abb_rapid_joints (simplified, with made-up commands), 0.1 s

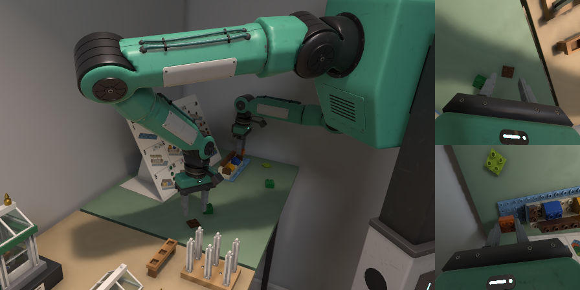R joints 44 -13 -39 45 18 -89 -8, 651 72 46, -1 -1 -100, -70 71 0, 31. L joints 18 84 -74 127 44 -53 66, 262 410 54, 0 -1 -100, -15 99 -1, 50. Torso joints 791. Base. Camera -521 694 608, 85 -37 -38, -37 -93 7
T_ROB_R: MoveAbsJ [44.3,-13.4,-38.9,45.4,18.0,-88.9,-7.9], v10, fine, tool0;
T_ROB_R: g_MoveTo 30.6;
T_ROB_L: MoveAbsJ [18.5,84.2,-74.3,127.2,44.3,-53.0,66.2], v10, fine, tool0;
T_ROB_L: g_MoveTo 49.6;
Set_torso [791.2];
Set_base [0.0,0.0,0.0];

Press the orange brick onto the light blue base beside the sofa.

T_ROB_R: MoveAbsJ [44.2,-13.6,-39.0,43.9,18.0,-87.2,-8.4], v60, fine, tool0;
T_ROB_R: g_MoveTo 20.6;
Set_base [0.1,0.0,0.0];
